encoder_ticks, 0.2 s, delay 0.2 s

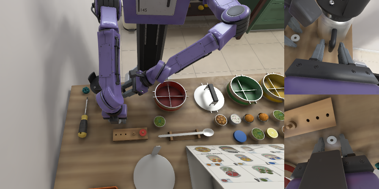R joints 107 -13 -8 46 33 -72 22, 657 -161 12, 0 0 -100, 4 -100 0, 46. L joints 96 14 65 83 131 28 -56, 527 -140 59, 7 -76 -64, -100 -9 0, 40. Torso joints 702. Base. Camera 896 -50 674, -50 -1 -87, -3 100 1
3271,1905,1961,2574,2421,1225,2294,46,3145,2206,2786,2989,3544,2366,1409,40,702,0,0,2048

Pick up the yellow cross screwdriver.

3371,1928,1947,2624,2452,1181,2257,46,3186,2332,2831,3075,3576,2451,1403,40,701,0,0,2048
